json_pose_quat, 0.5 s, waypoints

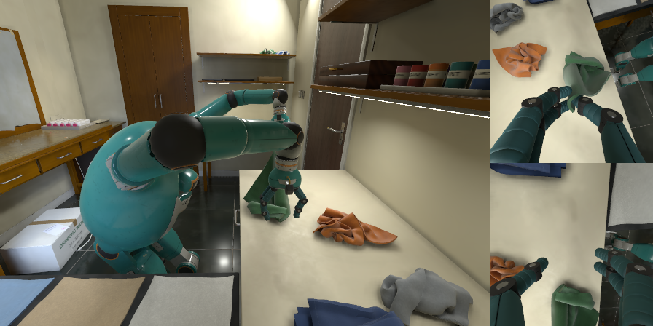R 504 -214 977, 0 0 -100, -99 -11 0, 69, tips 0 -44 145, 12 43 147, -12 42 147. L 523 185 1063, 3 -46 -89, -98 17 -13, 0, tips 0 7 147, 12 -7 148, -12 -5 147. Base. Camera 432 -778 1347, -6 93 -36, 100 7 1
{"right": {"position": [0.504, -0.214, 0.977], "rotation": [0.001, 0.744, -0.668, -0.002], "gripper": 0.069, "thumb": [0.000, -0.044, 0.145], "index": [0.012, 0.043, 0.147], "middle": [-0.012, 0.042, 0.147]}, "left": {"position": [0.523, 0.185, 1.063], "rotation": [0.137, 0.612, -0.754, 0.196], "gripper": 0.000, "thumb": [0.000, 0.007, 0.147], "index": [0.012, -0.007, 0.148], "middle": [-0.012, -0.005, 0.147]}, "base": [0.000, 0.000, 0.000]}

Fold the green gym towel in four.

{"right": {"gripper": 0.070, "middle": [-0.012, 0.043, 0.147]}, "left": {"position": [0.523, 0.187, 1.065], "rotation": [0.137, 0.612, -0.754, 0.195], "thumb": [0.000, -0.011, 0.138], "index": [0.012, 0.007, 0.142], "middle": [-0.012, 0.007, 0.141]}}
